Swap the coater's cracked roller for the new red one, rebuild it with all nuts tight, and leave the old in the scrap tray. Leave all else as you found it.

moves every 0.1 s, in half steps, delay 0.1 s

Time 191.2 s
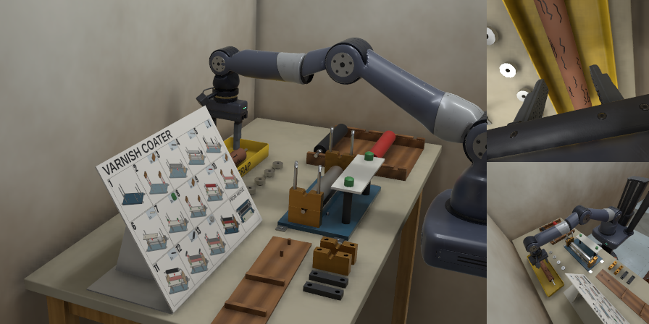C521 R492654676500600500410500543060e565586634

R563394512500498500500
R590416517
R612442523
R620470524
R625486525
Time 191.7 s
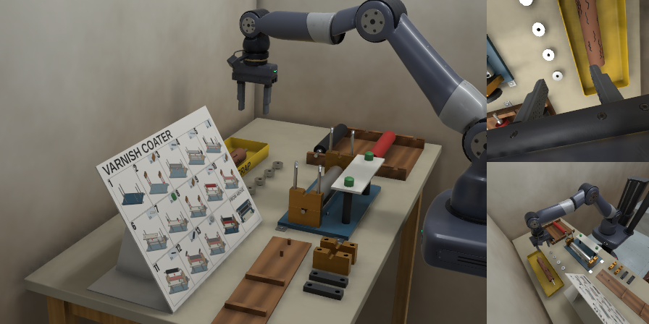C521 R517631681499600500409499542060e585556632

R628496524
R628498524
R629500526
R627500526
R627500526500498498500
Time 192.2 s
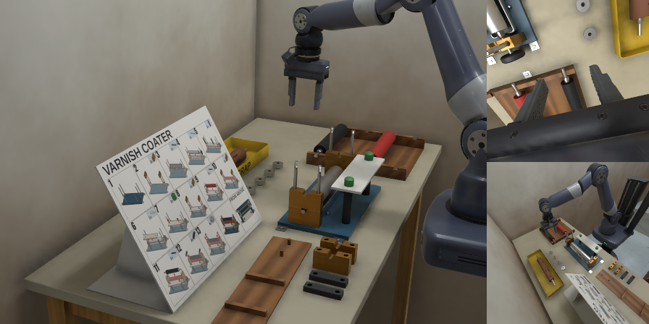C521 R552631687499600499409500542060e606542630

R625500525
R627504526
R627512526
R620534524
R608556522
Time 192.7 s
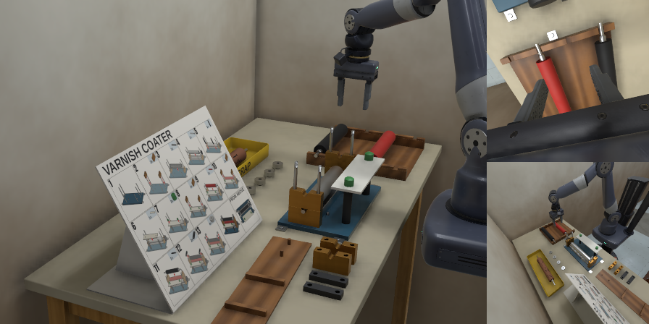C521 R582633693499600499409500541060e619536628

R582580517
R553592510
R528584505
R508558501
R502528500
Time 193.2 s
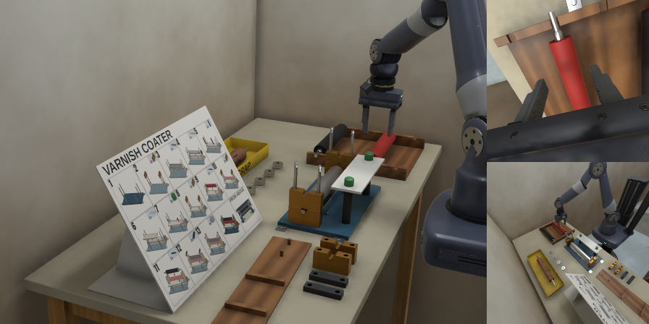C521 R598655696500600499409500541060e622540638

hold
R500500498
hold
R502500502
R508502520
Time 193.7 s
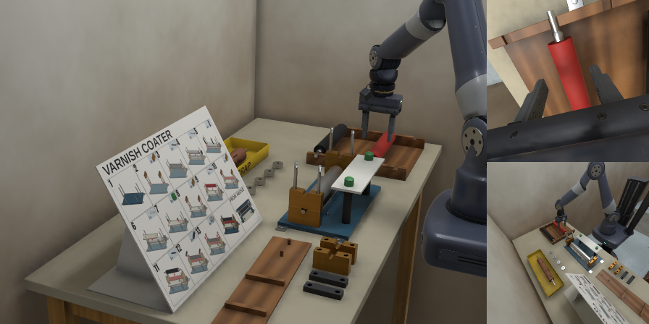C521 R599657696500600499409500541060e622541638

R517508540
R526520558
R531532565
R525544551
R513550529
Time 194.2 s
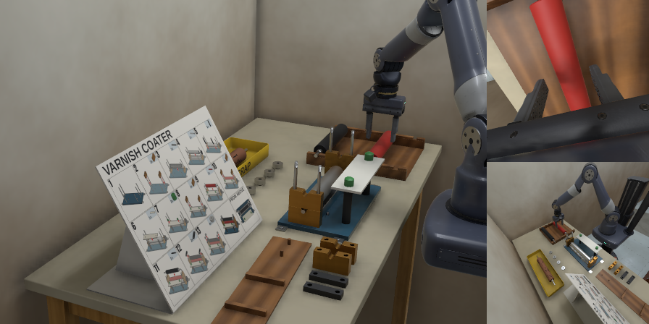C521 R605664710500600499409500541060e623548650

R506546511502500498500
R502534502
R500518498
hold
R500498498
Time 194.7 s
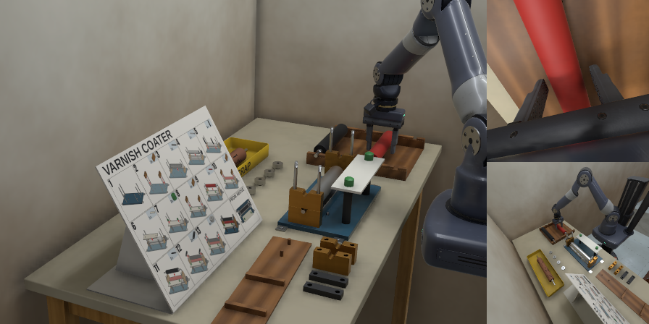C521 R605672712500600500409501541060e622553654

R500498498500500500460
R500498498500500500460
R500498498500500500460
R500498498500500500460
R500498498500500500460
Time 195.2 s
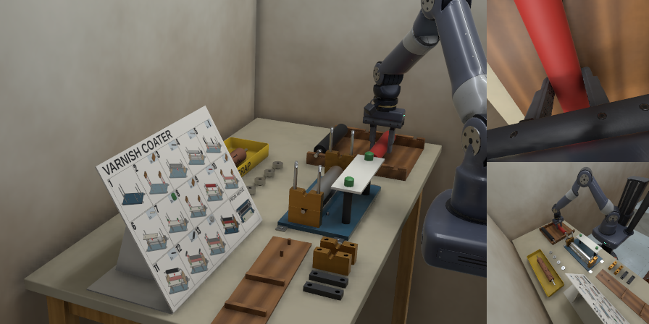C521 R605671711500600500409501541039e622552654

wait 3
R500470498
R500438498
R500402498
R499380496
R494368491
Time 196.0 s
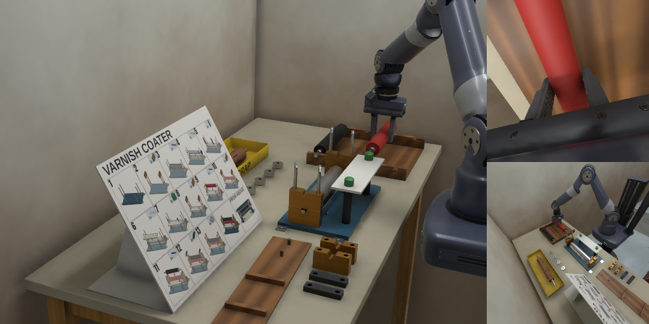C521 R605660711500600499409501541039e624547649

R489366482
R482392468
R472418454
R461454436
R452482420
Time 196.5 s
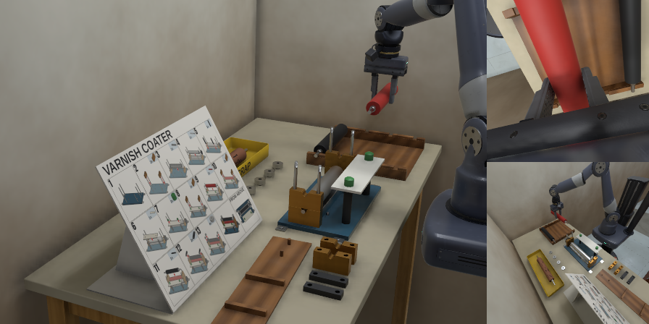C521 R601630705501600500409501541039e626537632

R441496402500500502500
R433498390
R432496384
R431496381
R430496383
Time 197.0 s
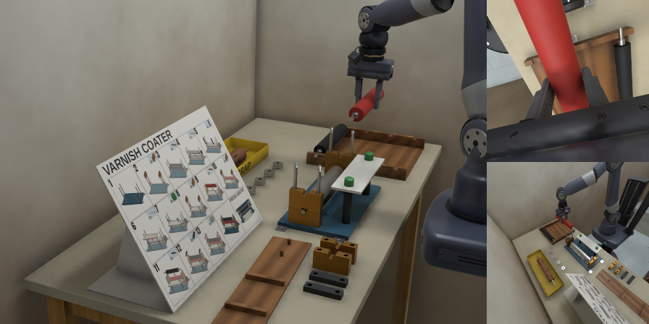C521 R583629675500600500409500541039e626530612

R428496383
R427496381
R429498381
R432500386
R437506393
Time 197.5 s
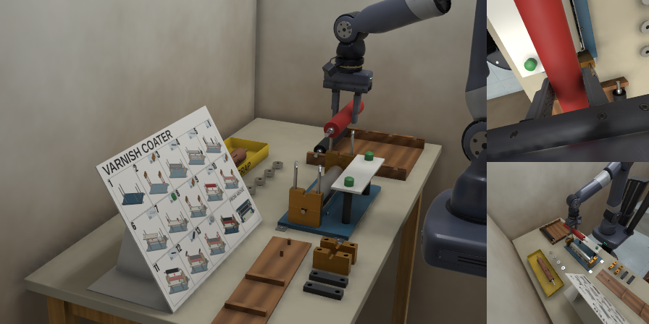C521 R565629647500600501409500541039e626529604

R450524417
R466544451
R484562479
R495572493
R500566500
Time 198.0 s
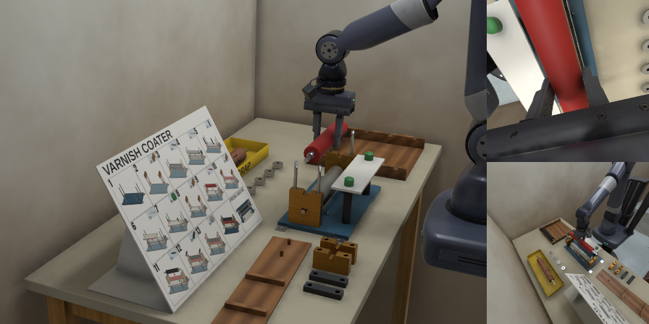C521 R554638628500600500409500541039e618530602

R502556502
R502544502
R502530500
R500512500
R502498500
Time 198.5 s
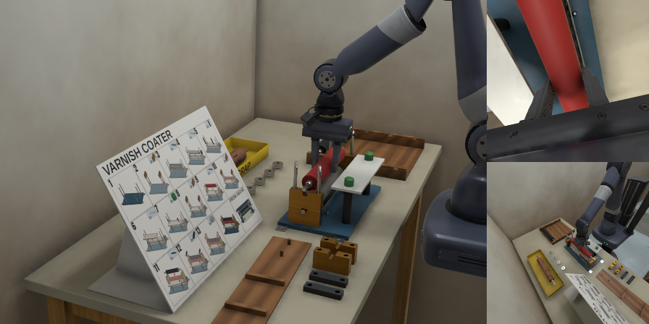C521 R554653628500600500409500541039e609534606

hold
hold
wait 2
R500496502
hold
hold
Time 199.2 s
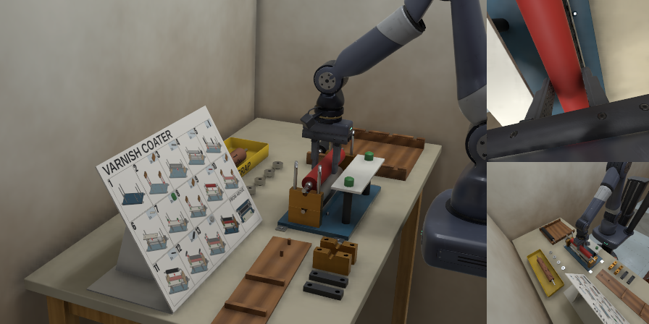C521 R554654628500600500409500541039e609534606

hold
R502506500
R502514500
R504518501
R502516502500500500500
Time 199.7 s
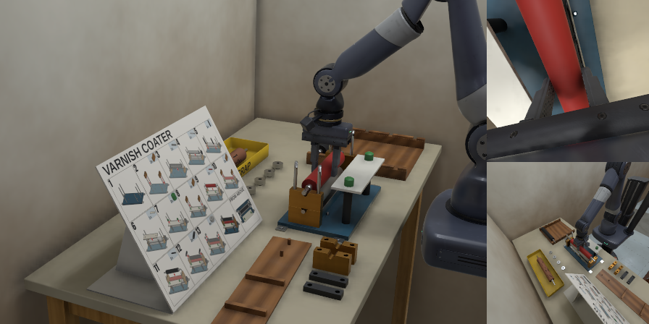C521 R554656628500600500409500541039e607534607

R502512500
hold
hold
R501510496
R499508494
hold
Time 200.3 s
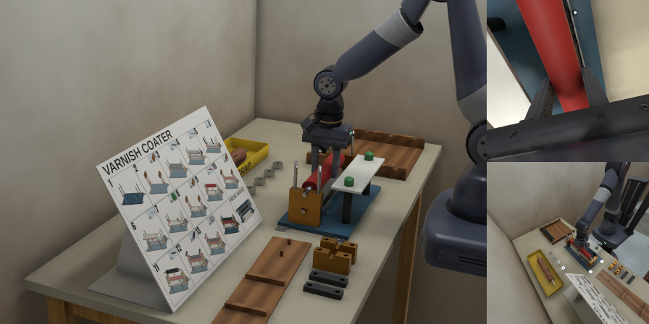C521 R554656628500600500409500541039e607535607

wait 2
R500508498
R502508500
R504508503
R503508505
R503508505
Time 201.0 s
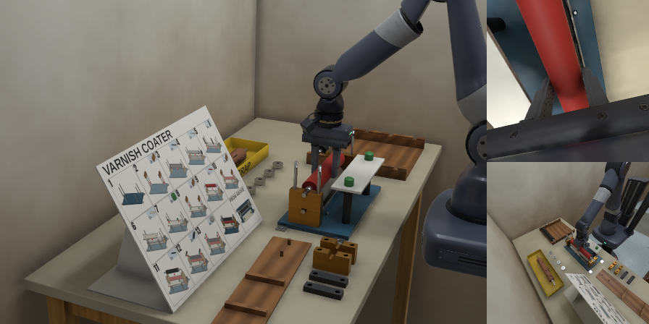C521 R554656628500600500409500541039e607535607

hold
hold
R503512505500500500521
hold
hold
hold
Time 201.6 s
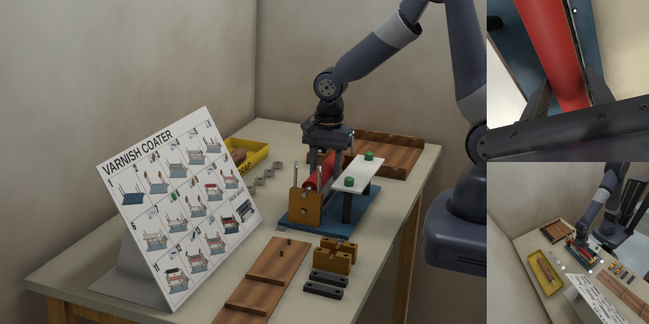C521 R554658629500600500409500541053e606535608

hold
hold
R502486500
R502464500
R502442500
R502426500
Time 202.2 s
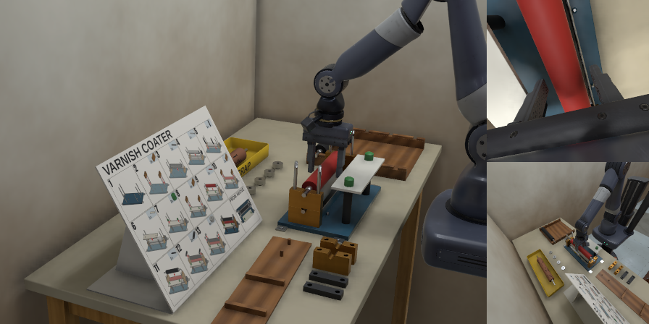C521 R554655629500600500409500541060e608534607

R502420500
R502418500
R500430490498500500532
R500446469
R499466439
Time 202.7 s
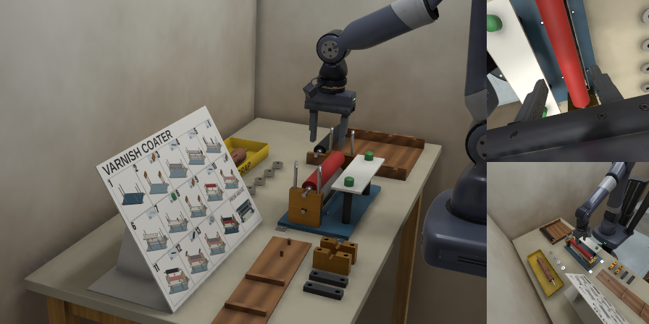C521 R554633627500600500409500541067e622529601

R497482406
R495494383
R496500371
R496500371
R494500367
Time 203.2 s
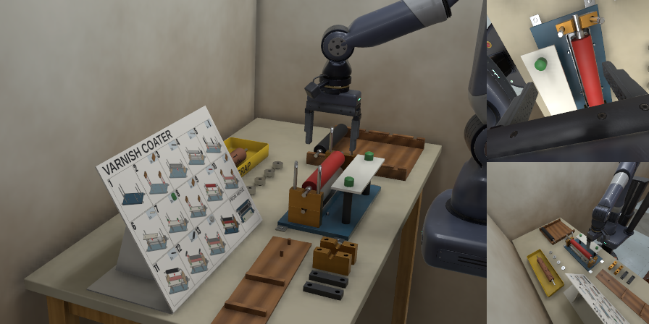C521 R553629603500600500409500541092e626528595

R494506367
R494516369
R495534373
R495556383
R494580401
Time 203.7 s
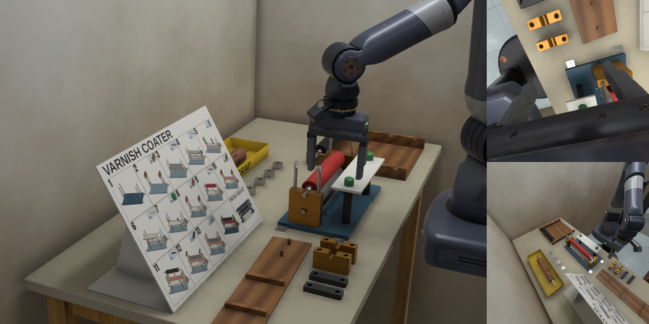C521 R551633568500600501409500541092e621530588

R496596432
R499596461
R499576484
R499546496
R500520500
